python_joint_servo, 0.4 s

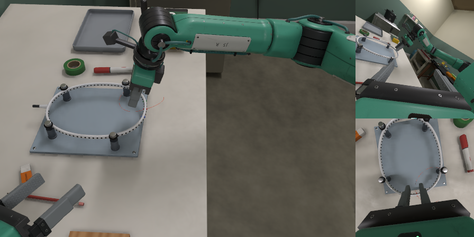R joints 77 23 -70 80 -111 84 14, 729 -70 863, 26 18 -95, 62 -78 2, 24. L joints 30 43 -11 98 -54 73 -34, 585 241 966, 11 -99 -7, -89 -13 44, 110. Torso joints 510. Camera 219 363 1467, 45 -53 -72, -76 -65 0
right.servo_j([1.339, 0.396, -1.219, 1.392, -1.939, 1.472, 0.245])
right.gripper.move(0.024)
left.servo_j([0.518, 0.756, -0.193, 1.715, -0.942, 1.272, -0.597])
left.gripper.move(0.110)
torso.move(0.510)

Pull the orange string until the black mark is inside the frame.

right.servo_j([1.316, 0.416, -1.216, 1.404, -1.920, 1.467, 0.230])
left.servo_j([0.518, 0.756, -0.194, 1.714, -0.942, 1.272, -0.597])
